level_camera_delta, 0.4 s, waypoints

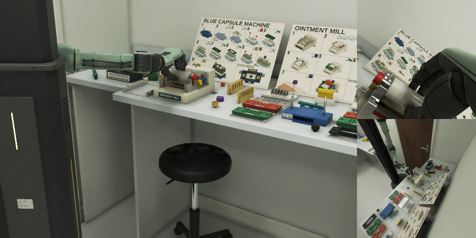R -6 428 1683, 39 75 54, 42 -66 62, 28, tips 19 32 148, 31 79 150, 9 79 150, -14 52 67. Base. Camera 533, 0 35 94, 100 1 0

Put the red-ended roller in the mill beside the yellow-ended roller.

R500526499500500500486t502523493i498488496m499488496r500500500
